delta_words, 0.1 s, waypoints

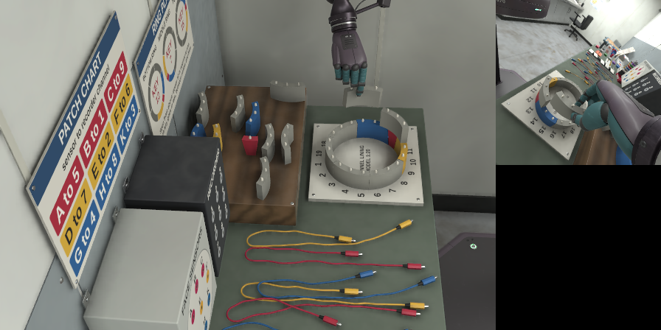R 191 966 1194, 6 99 -12, 9 -12 -99, 4, tips 15 35 124, 16 61 125, 7 45 63, -10 42 56, -22 42 51. Base. Camera 1064, -5 71 70, 100 7 0

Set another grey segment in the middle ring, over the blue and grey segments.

R down 3 tipaway 0 close 4t501510497i501490497m500500500r500499501l500500500 B500500500
